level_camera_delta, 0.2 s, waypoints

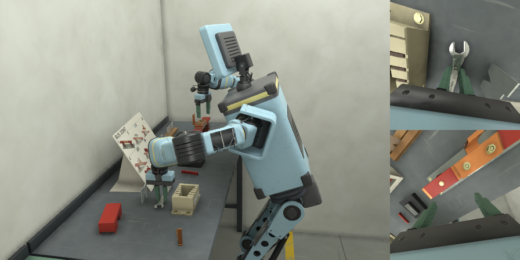R 30 519 2006, -1 100 0, 56 0 83, 89. L -165 708 1347, 0 100 1, -98 0 19, 19. Base. Camera 724, -1 29 96, 100 4 0

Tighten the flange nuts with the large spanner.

R500500500 L500505500500500500481 B500500500
